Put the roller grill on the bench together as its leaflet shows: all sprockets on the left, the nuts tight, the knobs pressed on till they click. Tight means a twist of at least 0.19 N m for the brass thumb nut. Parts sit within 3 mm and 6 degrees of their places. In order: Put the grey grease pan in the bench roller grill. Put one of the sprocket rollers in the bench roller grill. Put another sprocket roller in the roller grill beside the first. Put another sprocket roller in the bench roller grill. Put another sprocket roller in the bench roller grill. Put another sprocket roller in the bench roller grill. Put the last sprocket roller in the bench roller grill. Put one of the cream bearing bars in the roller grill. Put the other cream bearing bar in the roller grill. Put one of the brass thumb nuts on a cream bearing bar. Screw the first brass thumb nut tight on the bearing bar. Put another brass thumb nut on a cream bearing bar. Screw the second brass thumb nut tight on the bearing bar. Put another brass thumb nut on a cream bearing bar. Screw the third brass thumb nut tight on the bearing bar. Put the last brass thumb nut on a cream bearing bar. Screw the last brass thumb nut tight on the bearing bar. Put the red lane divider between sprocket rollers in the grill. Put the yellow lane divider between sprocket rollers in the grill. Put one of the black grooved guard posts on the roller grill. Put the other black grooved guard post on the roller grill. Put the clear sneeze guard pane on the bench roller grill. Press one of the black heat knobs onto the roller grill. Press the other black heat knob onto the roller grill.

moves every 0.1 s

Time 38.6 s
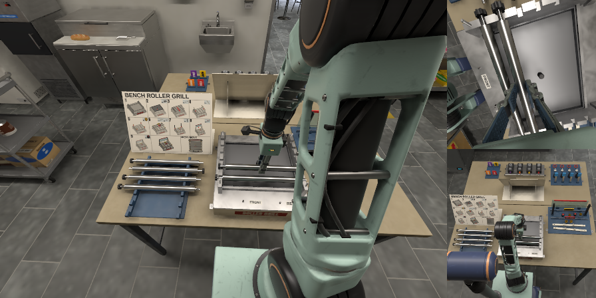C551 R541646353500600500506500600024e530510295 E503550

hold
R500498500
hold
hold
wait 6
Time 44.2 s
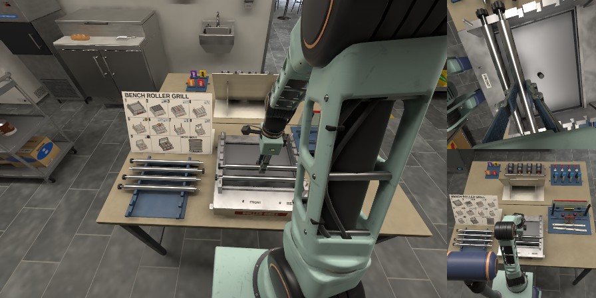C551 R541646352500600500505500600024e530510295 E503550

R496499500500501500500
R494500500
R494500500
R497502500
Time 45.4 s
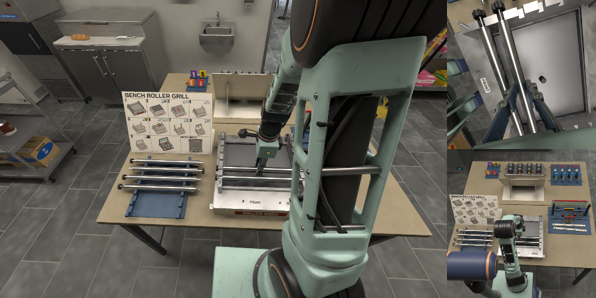C551 R539650353500600500506500600024e529512298 E503550

R500504500
hold
R500499500
hold
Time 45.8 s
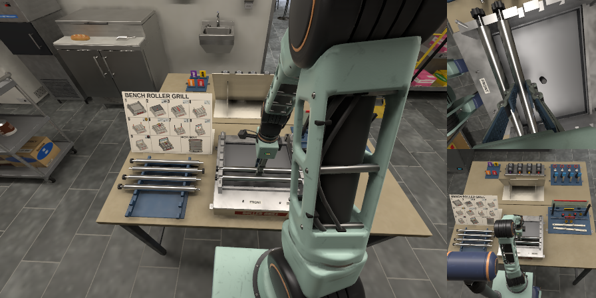C551 R539651353500600500506500600024e529512299 E503550

hold
hold
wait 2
R500500500500500500510
R500500500500500500504
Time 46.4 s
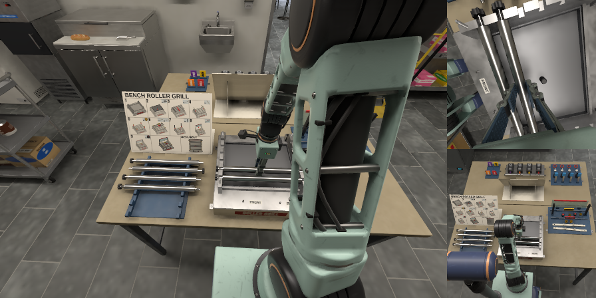C551 R539651353500600500506500600028e529512299 E503550

R500498500
R500486500
R499472500500499500500
R489471498500491500500
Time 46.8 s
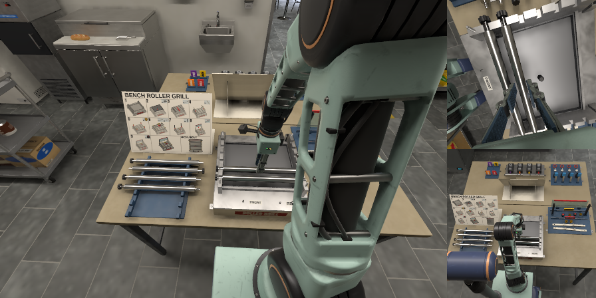C551 R538643353500600500504500600028e529510294 E503550

R478480497500481500500
R467496497500471499500
R461508497500466499500
R458510497499463500500
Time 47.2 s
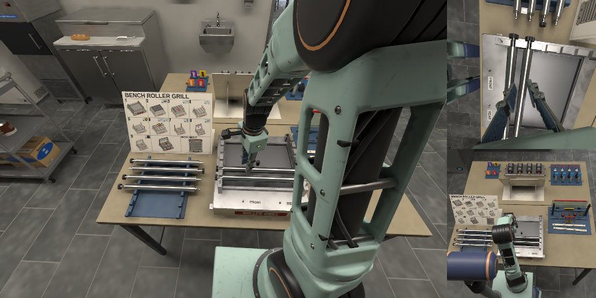C551 R525641352501600501467500594028e527508290 E503550

R457505497499462501500
R458500497500463501500
R458499497500463500500
R458500497500463500500
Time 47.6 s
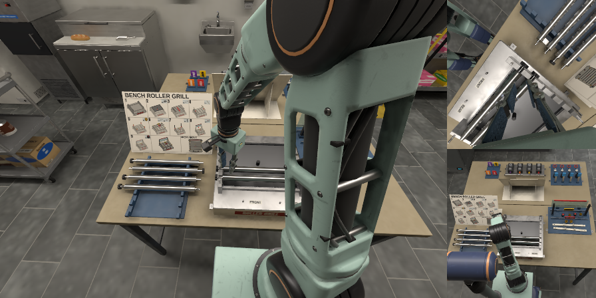C551 R504643351501600500417501556028e523510292 E503550

R458501497500463501500
R459501496500464501500
R458502496500464501503
R458504497500463500500
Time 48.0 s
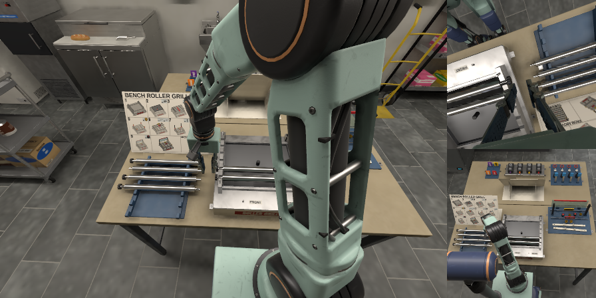C551 R488643350501600500401500511028e519512295 E503550

R458506498500463500500
R457506497500463501500
R458506497500464501500
R457506497500463501500
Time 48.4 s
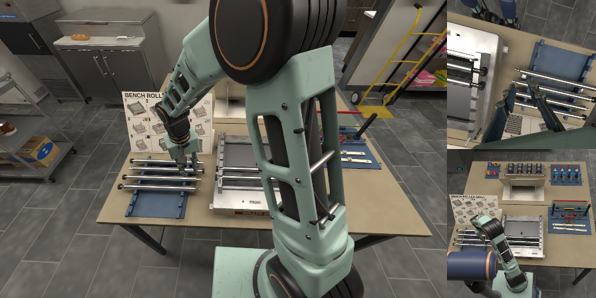C551 R468646349501600500413501450031e513516300 E503550

R457507497500463501500
R458507497500463501500
R458506497500463500500
R458506497500463500500
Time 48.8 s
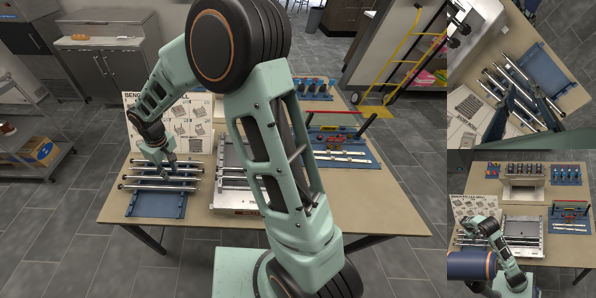C551 R452649348501600500447501415031e506523307 E503550

R459507497500464501500
R466509497500470501500
R474511498500478501500
R485511499500487501500
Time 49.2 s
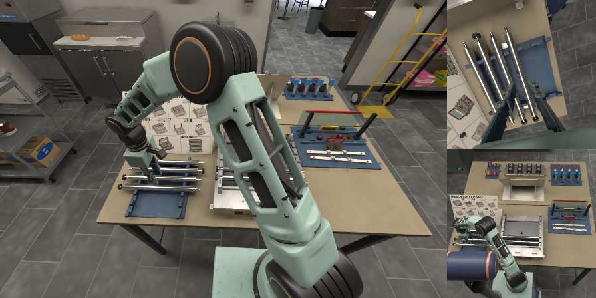C551 R436653347501600500492500400031e499531313 E503550

R495510500
R500507500
R500504500
R500502500
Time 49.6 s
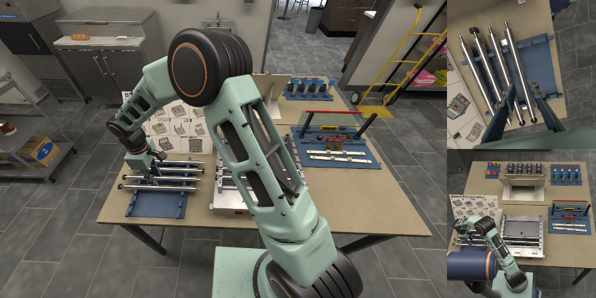C551 R435656347500600500494500400031e498533314 E503550

R501501500
R501501500
hold
hold
R499511499
